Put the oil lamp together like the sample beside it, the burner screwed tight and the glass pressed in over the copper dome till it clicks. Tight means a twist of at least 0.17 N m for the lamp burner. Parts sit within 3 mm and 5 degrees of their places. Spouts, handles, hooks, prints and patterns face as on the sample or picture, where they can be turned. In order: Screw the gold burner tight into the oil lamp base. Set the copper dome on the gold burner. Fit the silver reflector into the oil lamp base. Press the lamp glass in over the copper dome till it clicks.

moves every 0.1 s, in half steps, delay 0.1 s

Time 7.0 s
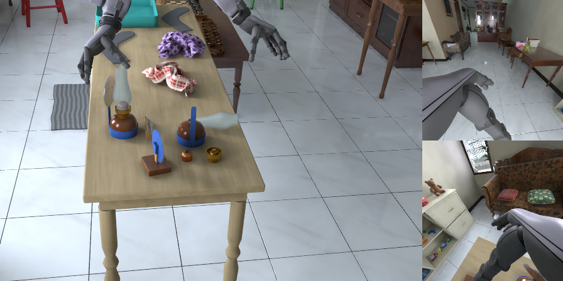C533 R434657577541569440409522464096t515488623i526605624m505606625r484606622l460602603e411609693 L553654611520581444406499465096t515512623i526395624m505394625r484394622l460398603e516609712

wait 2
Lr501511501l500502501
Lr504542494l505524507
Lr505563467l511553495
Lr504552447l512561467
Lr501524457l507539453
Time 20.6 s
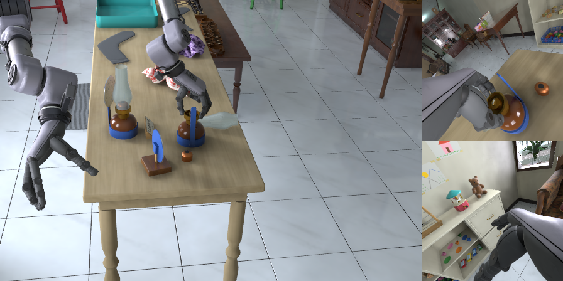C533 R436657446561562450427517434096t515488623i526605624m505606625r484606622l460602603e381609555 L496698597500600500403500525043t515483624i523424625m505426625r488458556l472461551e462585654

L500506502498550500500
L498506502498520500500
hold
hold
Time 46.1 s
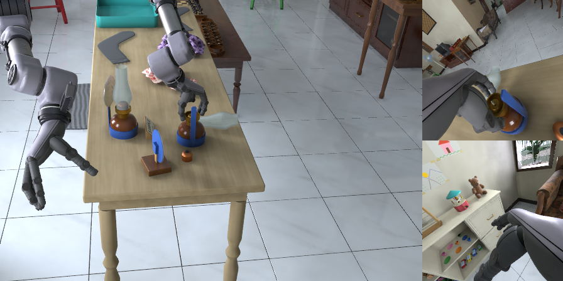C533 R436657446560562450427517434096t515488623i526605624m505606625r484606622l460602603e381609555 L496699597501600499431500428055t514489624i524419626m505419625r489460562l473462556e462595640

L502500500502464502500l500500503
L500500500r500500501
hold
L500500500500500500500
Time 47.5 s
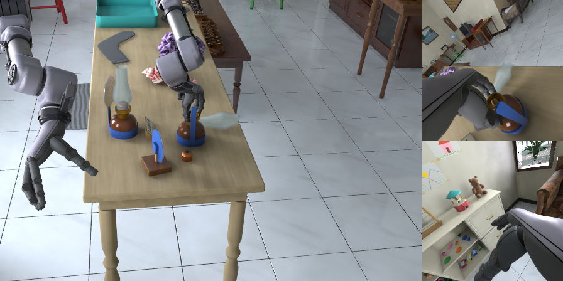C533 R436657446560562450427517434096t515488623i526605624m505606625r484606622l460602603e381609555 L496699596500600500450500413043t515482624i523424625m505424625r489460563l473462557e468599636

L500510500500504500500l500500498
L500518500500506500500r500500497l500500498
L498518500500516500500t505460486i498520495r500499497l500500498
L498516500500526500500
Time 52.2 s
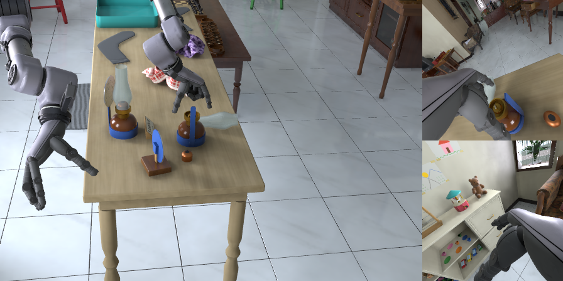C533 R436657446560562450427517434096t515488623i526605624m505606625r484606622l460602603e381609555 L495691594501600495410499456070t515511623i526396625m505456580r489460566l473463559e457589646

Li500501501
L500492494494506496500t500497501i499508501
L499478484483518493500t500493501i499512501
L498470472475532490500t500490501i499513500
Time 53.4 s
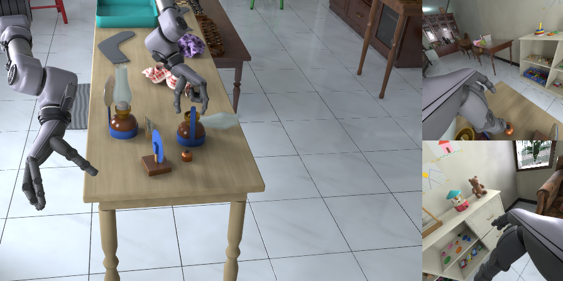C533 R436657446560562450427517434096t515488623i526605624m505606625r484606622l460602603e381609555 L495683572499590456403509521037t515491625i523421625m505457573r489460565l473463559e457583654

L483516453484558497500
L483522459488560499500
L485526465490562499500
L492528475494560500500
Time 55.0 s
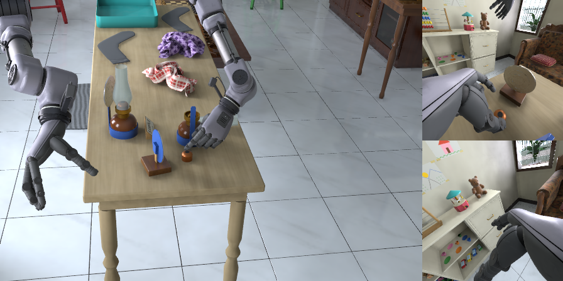C533 R436657446560562450427517434096t515488623i526605624m505606625r484606622l460602603e381609555 L497705565442580517520493598039t515491625i524416626m505457574r489460566l473463560e498605620

L496508502
L498504500
hold
hold
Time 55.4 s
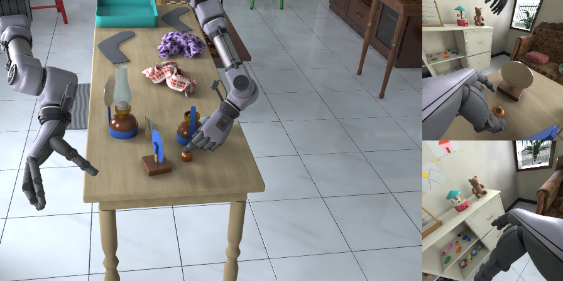C533 R436657446560562450427517434096t515488623i526605624m505606625r484606622l460602603e381609555 L497707566442579522525491596039t515491625i524416626m505457574r489460566l473463560e499606616

hold
hold
L496518502t500499500i500502500
L492536505t500496500i500506500
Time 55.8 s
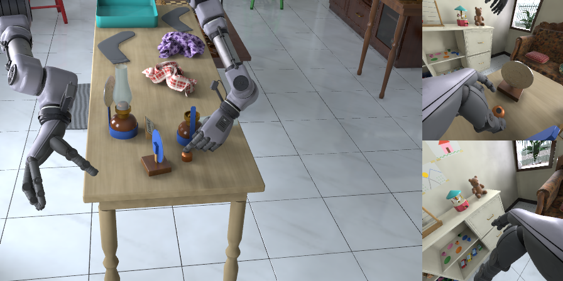C533 R436657446560562450427517434096t515488623i526605624m505606625r484606622l460602603e381609555 L497708566443579522524491597039t515491625i524416626m505457574r489460566l473463560e499606616

L490546505t500492500i499509500
L492544505500500500500t500490500i499511500
L494536504t500491500i499511500
L496524502t500492500i499511500
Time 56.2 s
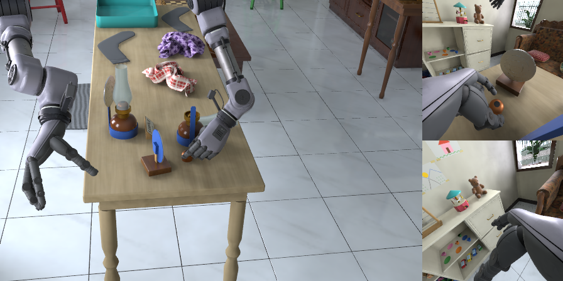C533 R436657446560562450427517434096t515488623i526605624m505606625r484606622l460602603e381609555 L495717567442578522524491597025t515482625i523427626m505457574r489460566l473463560e501607605

L498512502t500491500i500505500
Lt500500499
Lt500497498i499505498m500500499r500500499l500500499
Lt500494498i499511497m500500497r500500497l500500497
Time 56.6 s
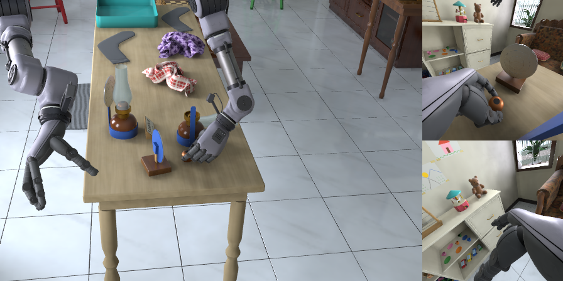C533 R436657446560562450427517434096t515488623i526605624m505606625r484606622l460602603e381609555 L494719568442579522524491597018t515477625i522432626m505457574r489460566l473463560e503607598

Lt501490498i499511497
Lm500500497r500500497l500500497
Lt502488498m500500497r500500497l500500498
Li499510497m500500497l500500498
Lm500500497r500500497l500500498
hold
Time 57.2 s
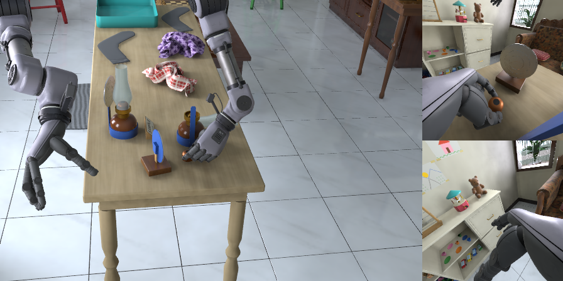C533 R436657446560562450427517434096t515488623i526605624m505606625r484606622l460602603e381609555 L494719568442579522524491597016t514477624i522435625m505457569r489460561l473463555e503607598

Lm500500497r500499497l500499498
L504490500500498500500
L510476503496492500500m500500497r500499497l500499498
L534456522490476499500
L557442540486460499500
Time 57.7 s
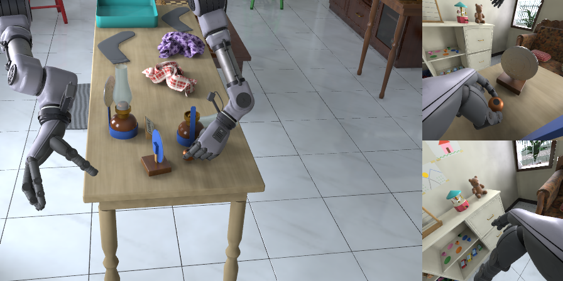C533 R436657446561562450427517434096t515488623i526605624m505606625r484606622l460602603e381609555 L495717567442579520522492597016t514477624i522435625m505456565r488459558l473462553e502607604

L567430563486448499500m500499498r500499499l500499499
L560428574488444501500
L540430585494442504500
L522436585500444506500
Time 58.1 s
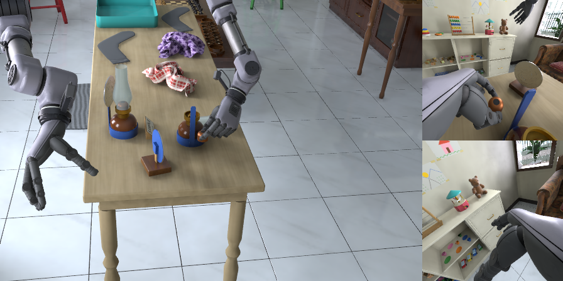C533 R436657446561562450427517433096t515488623i526605624m505606625r484606622l460602603e381609555 L507703578440580494490500599016t514477624i522435625m505456563r488458556l472461552e505598635

L494444581505442508500
L471456572509444507500
L450472552510450505500
L440486532510462503500
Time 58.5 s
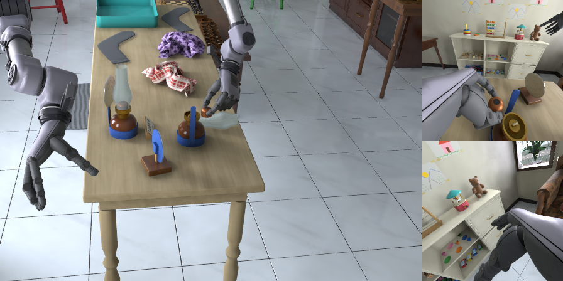C533 R436657446561562450427517434096t515488623i526605624m505606625r484606622l460602603e381609555 L507692593444578473452496588016t514477624i522435625m505455563r488457556l472461551e505581657

L451500512506476502500
L470508502502486502500
L488510497
hold
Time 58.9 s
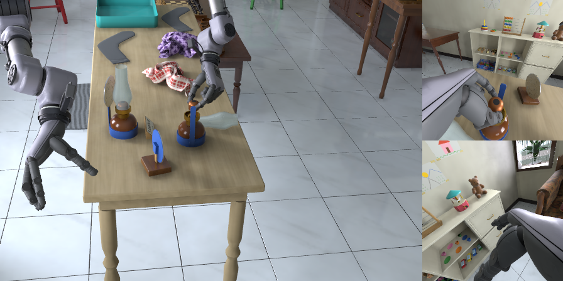C533 R436657446560562450427517434096t515488623i526605624m505606625r484606622l460602603e381609555 L498691597449579466436491576016t514477624i522435625m505455563r488457556l472461551e496578663

hold
L500502502t503489498l500499499
hold
hold
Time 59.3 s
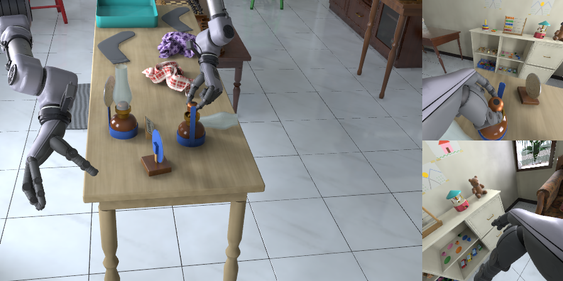C533 R436657446560562450427517434096t515488623i526605624m505606625r484606622l460602603e381609555 L497691597449579466435491576016t514477624i522435625m505455563r488457556l472460551e496578662

hold
L500502500
L500504500500500498500
L500506500502500498500
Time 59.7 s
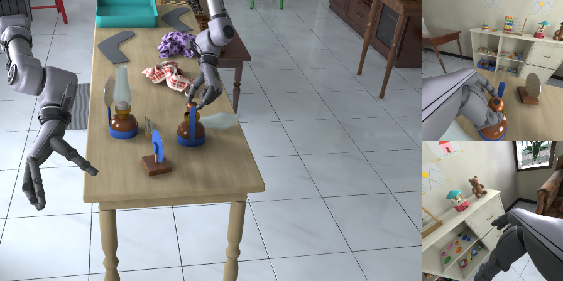C533 R436657446560562450427517434096t515488623i526605624m505606625r484606622l460602603e381609555 L497692597449579466435491576017t515477624i522435625m505455563r488457556l472460551e496579662

L500508500
L500508500
L500510500
L500512500
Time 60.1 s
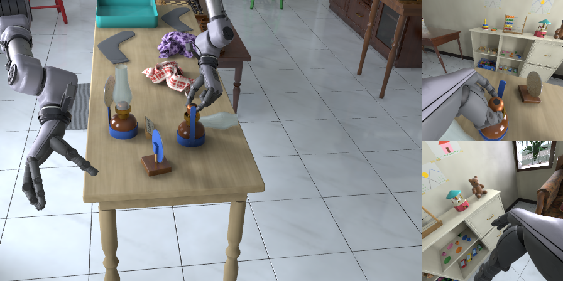C533 R436657446560562450427517434096t515488623i526605624m505606625r484606622l460602603e381609555 L497693597449579466435491576017t515477624i522435625m505455563r488457556l472460551e495580661

L500512500
L500512502
L500512502
L500512500
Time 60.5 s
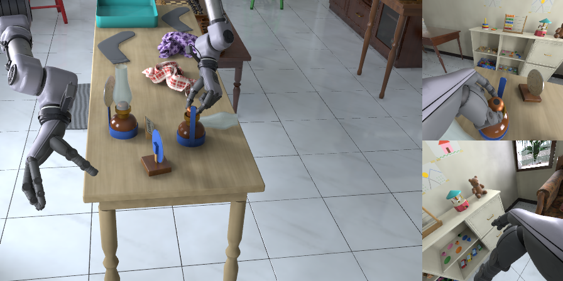C533 R436657446560562450427517434096t515488623i526605624m505606625r484606622l460602603e381609555 L497696597449579466435491576017t515477624i522435625m505455563r488457556l472460551e494581660

L500512498
L500510500
L498498500
Lt499489498
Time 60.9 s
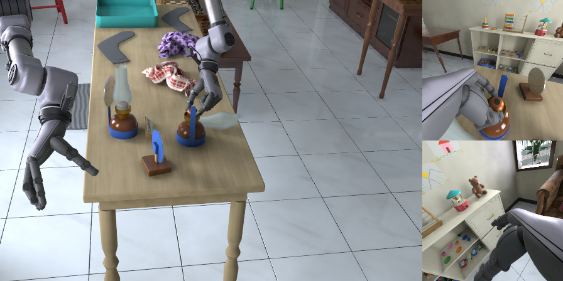C533 R436657446561562450427517434096t515488623i526605624m505606625r484606622l460602603e381609555 L497697597449579466435490576017t517477624i522435625m505455563r488457556l472460551e494583658

hold
hold
hold
hold
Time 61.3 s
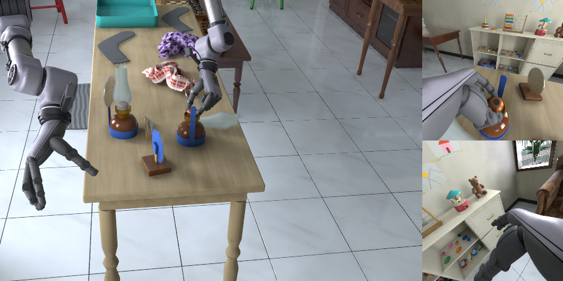C533 R436657446560562450427517434096t515488623i526605624m505606625r484606622l460602603e381609555 L497697597449579467435491576017t515477624i522435625m505455563r488457556l472460551e494583659

Lt501493499i499506499
Lt500499500i500501500
Lt500501500i500499500
hold
Lt500501500i500499500
